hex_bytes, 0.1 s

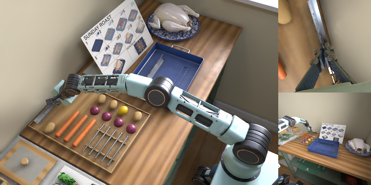R -401 1091 825, -51 81 30, -70 -59 40, 1. Base. Camera 1148, 0 78 63, 100 0 0

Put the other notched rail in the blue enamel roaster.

7BA8287118227FE7FFFFE800800800
